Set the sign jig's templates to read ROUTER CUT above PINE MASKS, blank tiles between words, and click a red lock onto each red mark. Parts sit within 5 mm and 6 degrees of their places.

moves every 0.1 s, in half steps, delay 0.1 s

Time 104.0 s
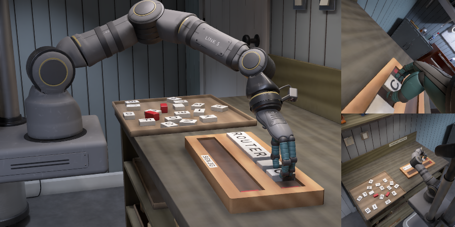C513 R549582471502600501518500402039t512513605i518565605m504565606e482512544

R495466566498460501500t500498500i500503500m500503500
R493474596498442501500t500493500i500508500m500508500
R491484614498430501500
R487494625500424500500
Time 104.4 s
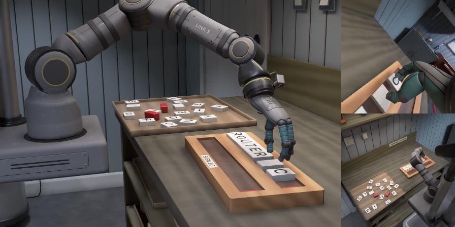C513 R549576484502600500543499410048t512509605i518570605m504570606e473500550

R487498629500420500500
R485500630500420500500
R484500628498420501500
R481500627500420500500
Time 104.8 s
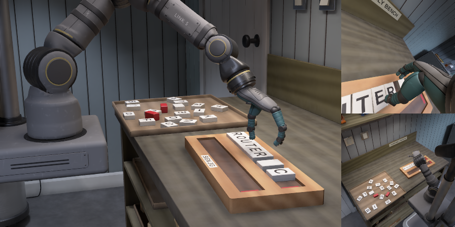C513 R546576507502600500580499440054t512506605i518573605m504573606e460487547

R479500626501420502500
R475498624501418502500
R473496623500418500500
R469496620500418500500
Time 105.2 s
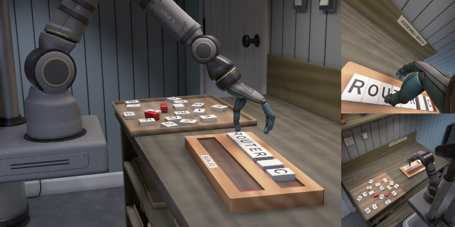C513 R542576529501600500599499486054t512506605i518573605m504573606e454481536

R466496619500420500500
R462498619501420502500
R459496618503420501500
R456496615503420501500
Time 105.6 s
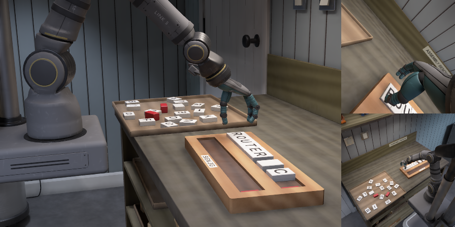C513 R535576550501600499594499535054t512506605i518573605m504573606e452480526

R450498613503420501500
R446498613503418503500e524516476
R443500610503418503500e531518486
R439498607502418504500e534520493
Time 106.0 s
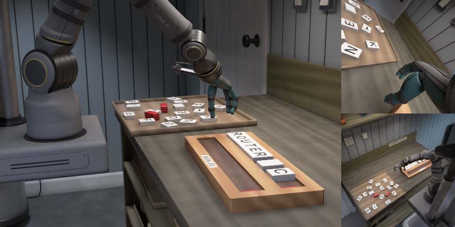C513 R526576570501600499566500575054t512506605i518573605m504573606e456482521

R435500607501420502500e538522500
R431500604501420502500
R427500604501420502500
R423500601501420502500
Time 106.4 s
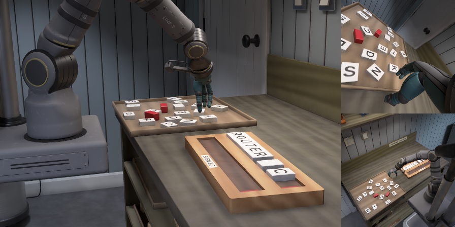C513 R515576589501600499522500598054t512506605i518573605m504573606e462486522

R420500600501420502500
R417500597501420502500
R416502596501420502500
R414508596500420500500
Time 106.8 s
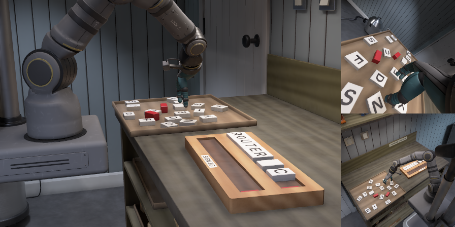C513 R500576607500600500472500596054t512506605i518573605m504573606e470492530

R414516595500420500500
R417522588500426500500
R426524578501434502500
R444520556501452502500
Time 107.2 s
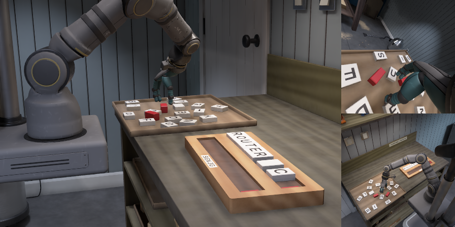C513 R485579624500600500431501573054t512506605i518573605m504573606e476501544

R464516536501468502500
R482508517500484500500
hold
hold
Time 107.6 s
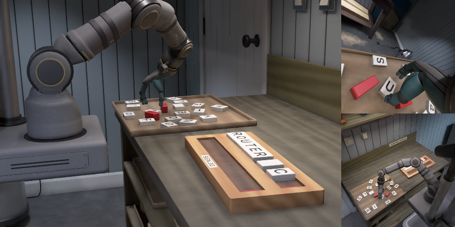C513 R479581631500600499419500558054t512506605i518573605m504573606e477506550

hold
R501510497
R501522497
R501530497
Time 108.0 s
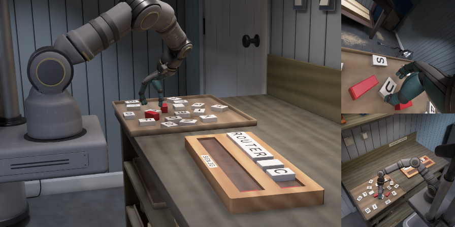C513 R479583631500600500419500558054t512506605i518573605m504573606e477506550

R502530499
R502522499
R502516499t501503500i500497500m500497500
R499508498t501505500i500495500m500495500
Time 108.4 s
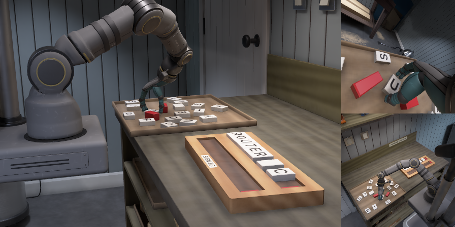C513 R479588631500600500419500558053t512507605i518573605m504573606e478509551

R499504498i500495500m500495500
Rt500504500i500495500m500495500
Rt500504500i500495500m500495500
Rt499500500i500499500m500499500
Rt500506499i500498499m500499499
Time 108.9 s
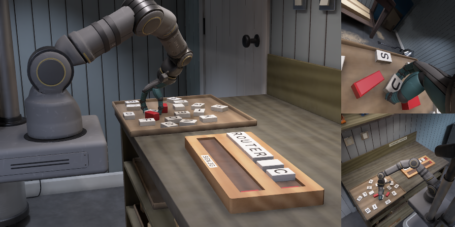C513 R479588631500600500419500558044t513510605i518567605m504567606e478509551

Rt501512499i500495500m500498499
Rt501515498i500492499m500496499
R501488497t501513498m500495499
R501474497t501514498i500490499m500493499
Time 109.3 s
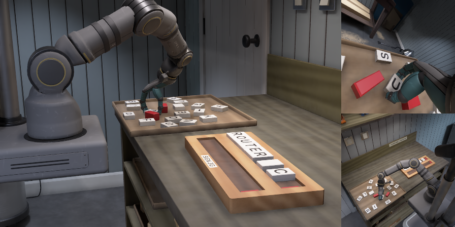C513 R479588631500600500419500558042t513512604i518567605m504567605e478509551

R501460497
R503452492500502500500
R512450473500510500500
R522452448500520500500
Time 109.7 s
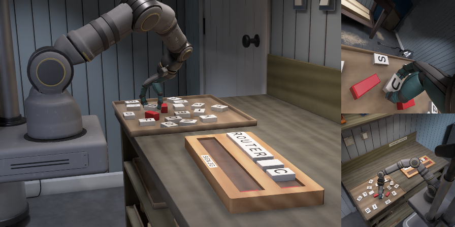C513 R479582630500600500419500559042t513512604i518566605m504567605e477504548

R537462413500534500500
R550476383501546502500
R559488361501556502500
R563496350500560500500
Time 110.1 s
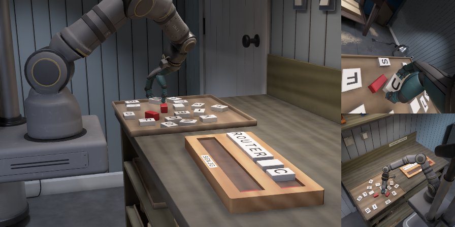C513 R486576614500600500434500575042t513512604i518566605m504567605e472494531

R563498346500560500500
R565500345498560501500
R567500344498562501500
R566500347498562501500
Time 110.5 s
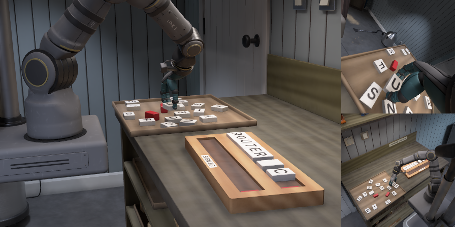C513 R497575587500600500466500594042t513512604i518566605m504567605e461486515

R566500347500562500500
R566500347500560500500
R565500345500560500500
R565500345498562501500
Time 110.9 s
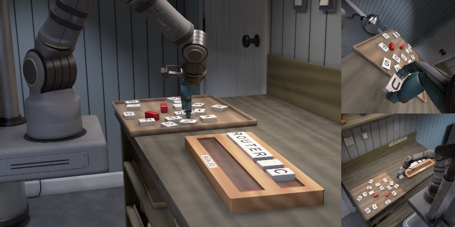C513 R509575560500600501503499600042t513512604i518566605m504567605e452484507

R565500345498562501500
R566500347498562501500
R566500347500560500500
R566500347499560498500
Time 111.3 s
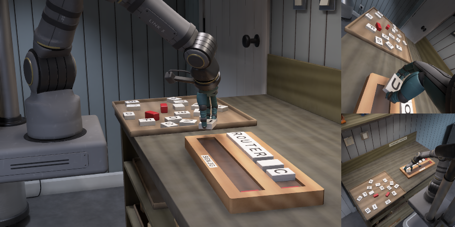C513 R520576533500600500540500592042t513512604i518566605m504567605e449485501

R566500347497562499500
R567500348498562501500
R567500348498562501500
R567502348500560500500
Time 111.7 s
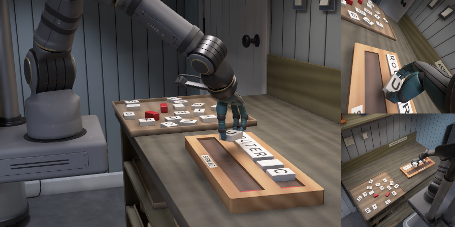C513 R532576505500600501571500571042t513512604i518566605m504567605e451489496

R567506348499560498500
R565510349497560499500
R561514360497558499500
R555516376497552499500
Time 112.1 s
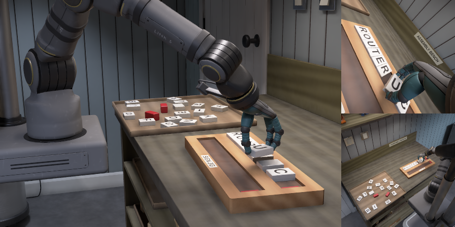C513 R543577478500600501592500540042t513512604i518566605m504567605e457496491

R542516408499538498500
R530512440499526498500
R517506470
hold
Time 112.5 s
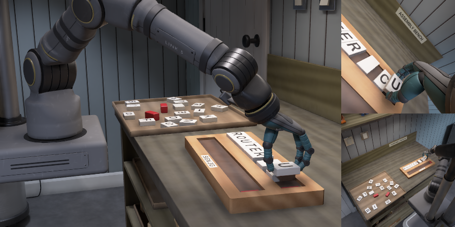C513 R550579462500600501598500519042t513512604i518566605m504567605e462503489

hold
hold
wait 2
R499498503
R500498504
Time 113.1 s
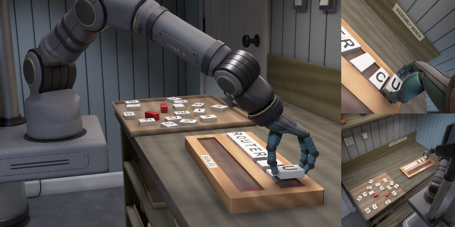C513 R551580462501600500598499518042t513512604i518566605m504567605e462503489

hold
R501500502
hold
hold
R500506500
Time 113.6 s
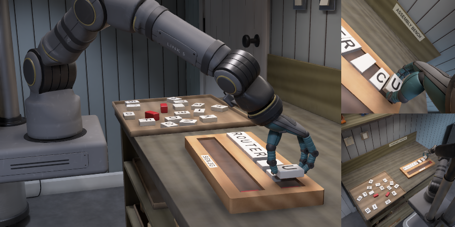C513 R551579462501600500598499518042t513512604i518566605m504567605e462502489

R497514499
R498516501
R499512503
R499506512
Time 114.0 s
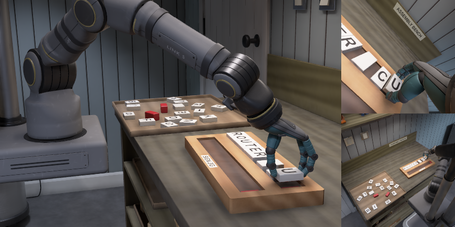C513 R550582462500600500598500518042t513512604i518566605m504567605e462503488

R497504521
R495500528
R494500531
R494498531
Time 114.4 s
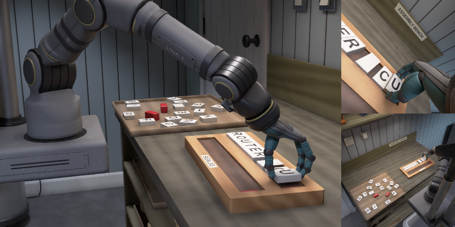C513 R550582466501600500598499518042t513512604i518566605m504567605e461501490

R495500533
R494500531
R494500531501500502500
R497500521
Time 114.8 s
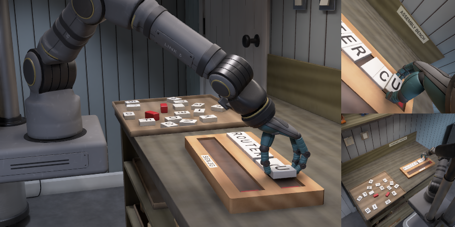C513 R549582471501600500598499518042t513512604i518566605m504567605e460498492

R499502512
R499504503
R500506500t501511499i499493499m500496499
Rt500504500i500498500m500499500
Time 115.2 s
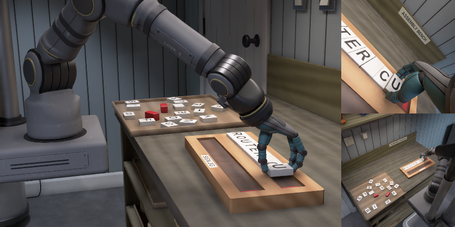C513 R548583473500600500598500518042t513512604i518566605m504567605e460498492

R500504500t500499500i500501500m500501500
Rt500499500
Rt500498500i500502500m500502500
Rt500498500i500502500m500503500
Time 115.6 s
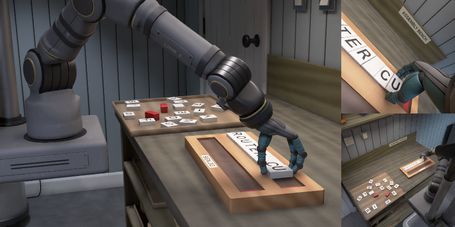C513 R548584473500600500598500518045t513510605i518568605m504568605e460498492

Rt500495500i500505500m500506500
Rt500496500m500506500
Rm500505500
hold
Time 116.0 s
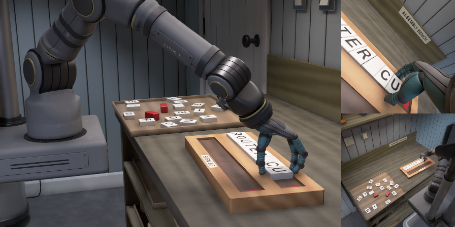C513 R548584473500600500598500518054t513506605i518573606m504573605e460498492

R500492500m500502500
R501484502m500501500
R499476507500504500500m500499500
R498472519500510500500m500498500
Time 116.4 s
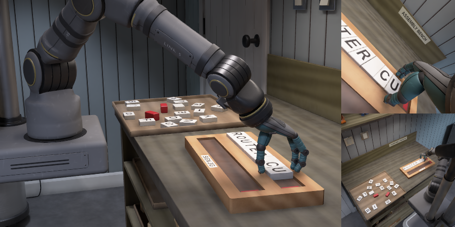C513 R548582473500600500598500517056t513505605i518573605m504575605e460497493

R491470548500524500500t500501500
R487470577498538501500
R482478596498548501500
R480486601498552501500
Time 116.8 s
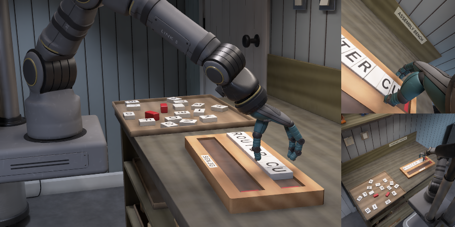C513 R547577482500600500600500501055t513506605i518573605m504574605e458488505

R482494601500552500500
R482494596500548500500e498474624
R484496591500546500500e496486621
R485498588500546500500e493496620
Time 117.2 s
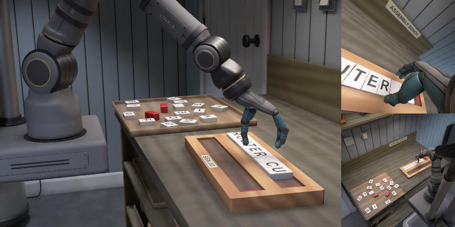C513 R543576500499600500596501471055t513506605i518573605m504573605e457482526

R485498593500548500500e489506626
R484498604500554500500e482514629
R482494614499558498500e476522625
R479494628499566498500e473532623
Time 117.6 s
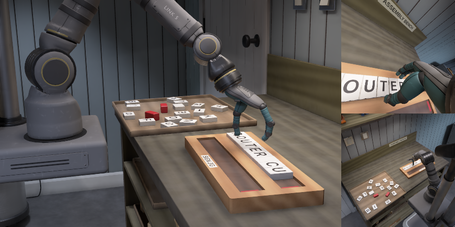C513 R540576517499600501583501444055t513506605i518573605m504573605e455484548

R476496641499574498500e472544616
R475498652499578498500
R473502657499580498500
R471506658500580500500
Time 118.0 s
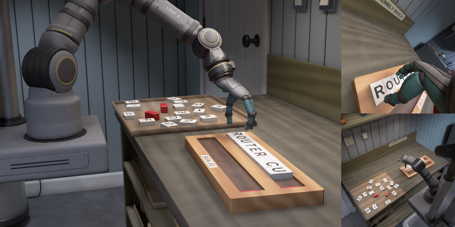C513 R536575541500600500551500414055t513506605i518573605m504573605e451493567

R470512656501578502500
R471516648501574502500
R475520632501568502500
R480518600501552502500
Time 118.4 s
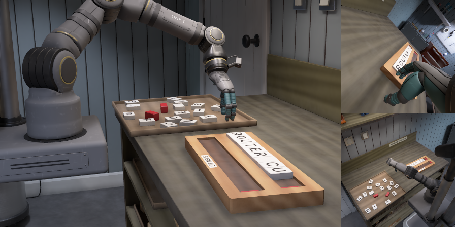C513 R531577568501600499506499400055t513506605i518573605m504573605e455507577

R486514566502536504500
R493508534503520501500
R498504514
hold
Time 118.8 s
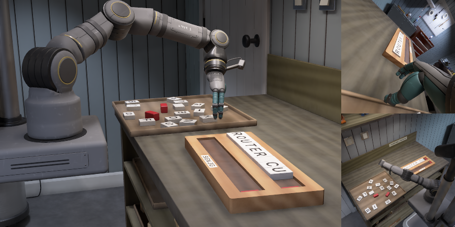C513 R529580580500600499485499401055t513506605i518573605m504573605e459514578

hold
hold
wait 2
R502498495
hold
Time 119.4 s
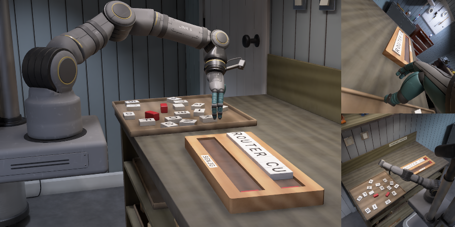C513 R529580580500600500485500401055t513506605i518573605m504573605e459514578

R502498495
hold
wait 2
B500502500
B500511500
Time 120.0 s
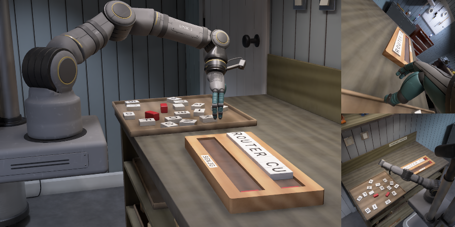C513 R529580580500600500485500401055t513506605i518573605m504573605e459514579

B500525500
B500539500
B500550499
B500557499
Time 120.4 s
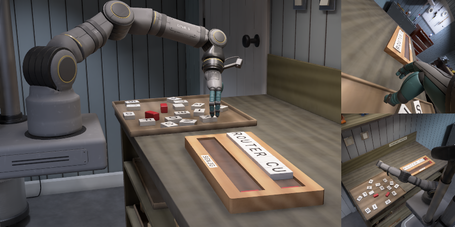C513 R526580592500600500485500401055t513506605i518573605m504573605e456514593

B500560499
B500558500
B500552500
B500543499
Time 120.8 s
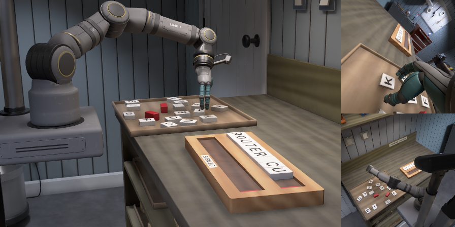C513 R520580617500600500484500401055t513506605i518573605m504573605e450514617

B500530499
B500516500
hold
hold
